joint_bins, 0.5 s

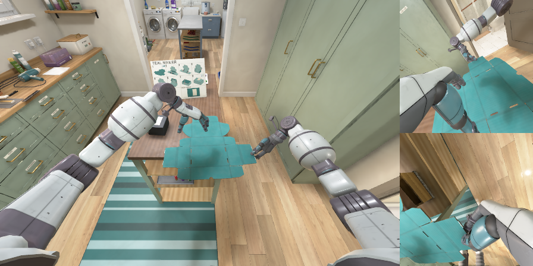R joints 38 38 -25 66 85 -106 69, 586 -303 861, -49 86 -14, 6 -12 -99, 0, tips 21 48 153, 30 66 154, 5 67 154. L joints 53 30 -45 94 74 -79 -37, 656 40 990, 0 1 -100, -15 99 1, 119, tips 21 14 152, 30 -130 153, 6 -130 155. Torso joints 566. Base. Head 0 47. Camera 111 1 1546, 68 0 -73, 0 -100 0

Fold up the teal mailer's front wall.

128 128 128 128 128 128 128 0 127 128 129 128 128 128 128 128 128 109 118 116 122 107 151 126 255 128 128 128 128 128 128 128 128 128 128 128 128 128 128 128
